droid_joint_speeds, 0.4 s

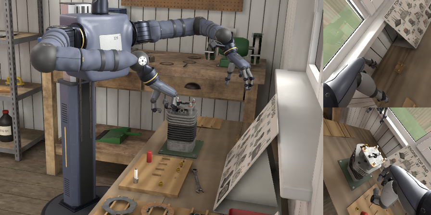R joints 87 47 -93 114 74 -51 16, 504 -91 157, 4 -4 -100, 58 81 -1, 12, tips 17 28 107, 17 65 108, 7 44 74, -10 40 66, -22 39 59. L joints 105 70 -105 109 70 -59 44, 555 331 208, -1 0 -100, -100 4 1, 94, tips 15 8 124, 24 -101 125, 6 -101 125, -10 -41 66, -21 -39 60. Torso joints 641. Base. Camera 1395 -1182 608, -61 74 -29, 76 65 4

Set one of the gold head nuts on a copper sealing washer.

[-0.29, 0.16, -0.11, -0.36, 0.82, 0.31, -1.65, 0.88, 0.000, 0.000, 0.000, 0.000, 0.000, 0.000, 0.000, 0.000, 0.000, 0.000, 0.000, 0.000, 0.000, 0.000, 0.000, 0.00, 0.00, 0.00, 0.00, 0.00, 0.00, 0.00, 0.02, 0.000, 0.000, 0.000, 0.000, 0.000, 0.000, 0.000, 0.000, 0.000, 0.000, 0.000, 0.000, 0.000, 0.000, 0.000, 0.001, 0.000, 0.000, 0.000]
